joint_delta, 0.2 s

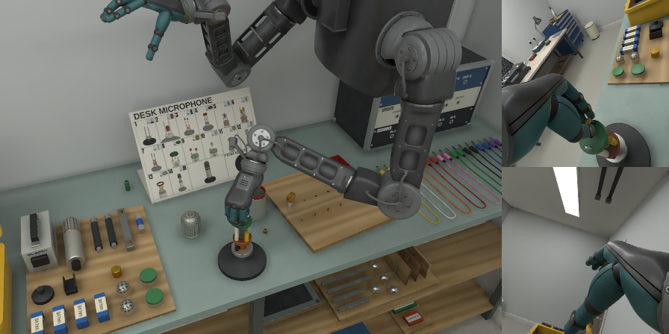R joints 36 15 -29 128 -6 -67 44, 583 -62 629, 76 30 -57, 61 -7 79, 96, tips 15 -12 123, 21 106 124, 4 106 125, -13 107 122. L joints 2 14 -41 115 -25 -100 76, 414 124 184, 1 0 -100, -77 -64 0, 7, tips 15 -32 124, 24 -54 126, 7 -53 126, -10 -41 66. Torso joints 602. Base. Camera 734 885 1009, -33 -71 -62, -91 41 2

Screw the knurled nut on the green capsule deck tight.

R500500500500500500500500t500500500 L499500499500500499500493t500492498i499505498m499502498r500500498 B500500500
